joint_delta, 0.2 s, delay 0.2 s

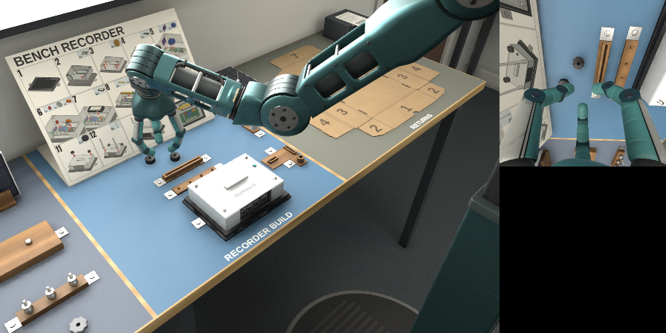R joints -36 38 70 -34 -87 -124, 543 261 871, -2 -1 -100, -90 43 1, 34, tips 0 -25 153, 22 13 152, -22 13 152. Torso joints 668. Base. Camera -182 643 1486, 56 -51 -65, -67 -74 1

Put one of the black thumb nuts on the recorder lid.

R511595242473619630499t500500500i500500500m500500500 B500500500
